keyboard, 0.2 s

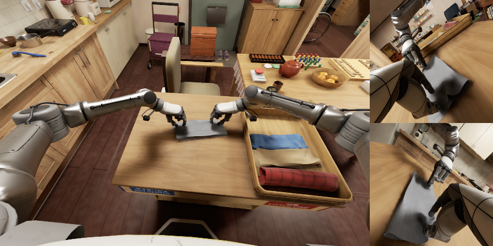R 163 616 505, -24 97 4, -96 -24 13, 10, tips 16 32 134, 16 70 135, 7 47 80, -11 44 72. L -27 616 492, 24 97 0, -97 24 0, 10, tips 16 -32 134, 16 -70 136, 7 -47 80, -11 -43 72. Base. Camera 638, 0 78 63, 100 0 0

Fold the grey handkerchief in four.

R> d3 r5 w3 z5 L> a2 r6 z9
